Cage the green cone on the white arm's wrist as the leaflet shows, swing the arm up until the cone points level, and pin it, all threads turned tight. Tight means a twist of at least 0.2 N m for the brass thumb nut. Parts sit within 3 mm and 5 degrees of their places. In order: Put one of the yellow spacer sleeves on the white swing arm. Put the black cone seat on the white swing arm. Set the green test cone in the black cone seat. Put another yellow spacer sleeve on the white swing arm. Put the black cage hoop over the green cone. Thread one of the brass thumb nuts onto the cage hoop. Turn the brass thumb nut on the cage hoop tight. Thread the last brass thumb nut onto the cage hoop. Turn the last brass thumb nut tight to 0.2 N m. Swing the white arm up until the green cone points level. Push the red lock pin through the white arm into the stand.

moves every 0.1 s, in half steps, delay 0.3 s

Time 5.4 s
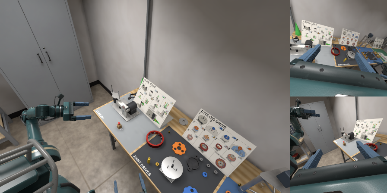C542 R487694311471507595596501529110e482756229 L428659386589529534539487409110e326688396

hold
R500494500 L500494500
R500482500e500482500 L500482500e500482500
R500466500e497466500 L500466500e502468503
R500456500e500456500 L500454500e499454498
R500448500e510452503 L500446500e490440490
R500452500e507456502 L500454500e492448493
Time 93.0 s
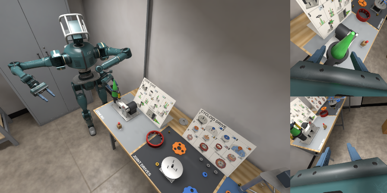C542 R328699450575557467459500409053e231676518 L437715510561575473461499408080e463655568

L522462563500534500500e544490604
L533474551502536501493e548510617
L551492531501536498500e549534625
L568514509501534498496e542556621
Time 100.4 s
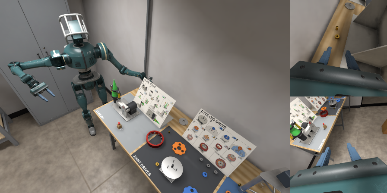C542 R328699450575557467459500409053e231676518 L534755542555565447431500428046e445736618

L531506481498512499500
L519500490500506500500
L510500494500504500500
hold
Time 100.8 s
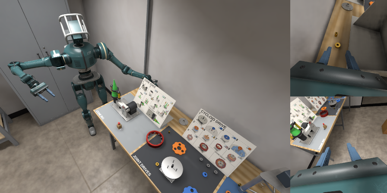C542 R328699450575557467459500409053e231676518 L545759535550564442424500435046e455728608

L501500498
hold
hold
hold
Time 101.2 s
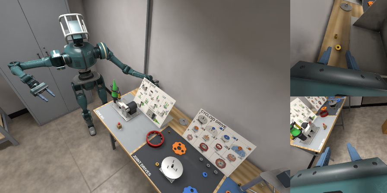C542 R328699450575557467459500409053e231676518 L547759534549564441423500437046e457726606

hold
L507510492
L512524486500500500497
L516534479
L518536476
L515532478
L511524485
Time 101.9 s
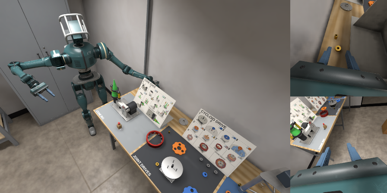C542 R328699451575557467459500409053e231676518 L549761532548564441423500437046e458725603

L507512492501500498497
hold
L500500500
hold
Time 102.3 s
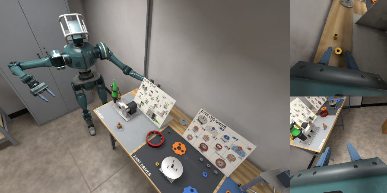C542 R328699450575557467459500409053e231676518 L552768528549564440423500437043e460720595

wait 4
L502500501
L503500502
hold
hold
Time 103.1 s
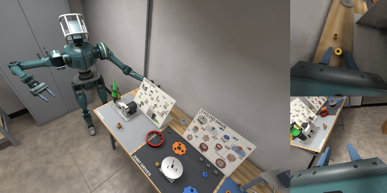C542 R328699450575557467459500409053e231676518 L552769527549564441423500437040e460720594

hold
L500502500
L502506497501500503500
L501510494
L501510494
L500508496
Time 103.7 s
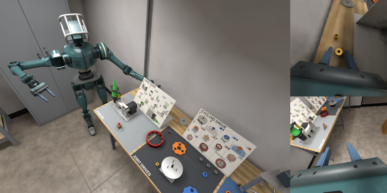C542 R328699450575557467459500409053e231676518 L553769527549564441423500437040e460719594

L501502498
hold
hold
L501502498500500500474
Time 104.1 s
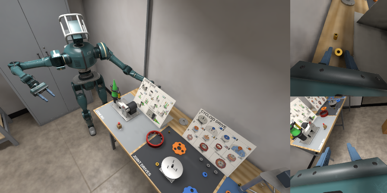C542 R328699450575557467459500409053e231676518 L553771526548565441423500437040e461717591

hold
L504502498
hold
hold
hold
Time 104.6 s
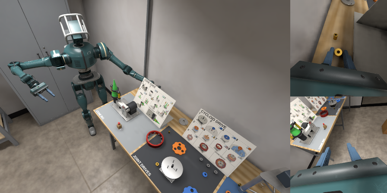C542 R328699451575557467459500409053e231676518 L553771526548565441422500437026e461717590

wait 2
L491484511
L483464522
L477448528499494497500e477546565
L469444531498488499500e471544562
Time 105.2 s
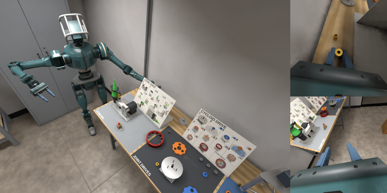C542 R328699450575557467459500409053e231676518 L553771526548564441423500437023e461716590

L459448536500480500500e467542562
L453456542500474500500e460540558
L442474545498478499500e452540556
L434492547498488499500e448538558
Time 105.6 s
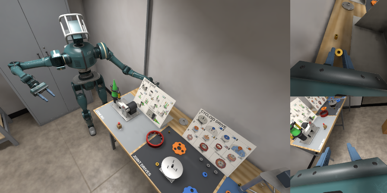C542 R328699451575557467460500409053e231676518 L548761532551564443426500433023e457726603

L423504541500498500500
L415506532500508500500
L407502518500516500500
L399498507499520502500
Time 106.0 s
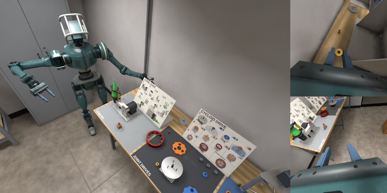C542 R328699450575557467460500409053e231676518 L535755542560564451436500423023e447735616

L394492500499524502500
L393486494500526500500
L392482487500528500500
L394476481499526502500
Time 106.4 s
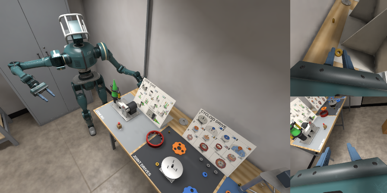C542 R328699450575557467460500409053e231676518 L515755547555564446429500429023e436739630

L399466472501522503500
L407456465500518500500
L415448459500514500500
L425442455500510500500
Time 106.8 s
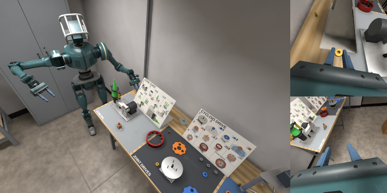C542 R328699450575557467459500409053e231676518 L491751545544564436417501444023e428739640

L441448457500508500500
L457460466
L472474480499504502500
L484484488
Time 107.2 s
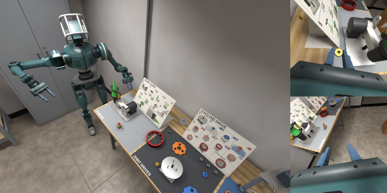C542 R328699450575557467459500409053e231676518 L472740537537564433412501453023e429740636

L492492493
L496496495
hold
hold
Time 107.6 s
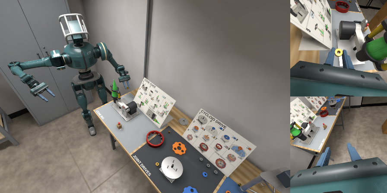C542 R328699450575557467459500409053e231676518 L466733532535564431411500455023e432741629

hold
B500499501
B500498504
B500495507
B500493511
